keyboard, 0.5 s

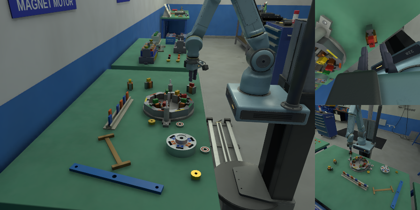R 182 413 1200, 0 100 0, 67 0 75, 26. Base. Camera 498, 0 43 90, 100 -1 0

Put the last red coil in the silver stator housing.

> d1 f5
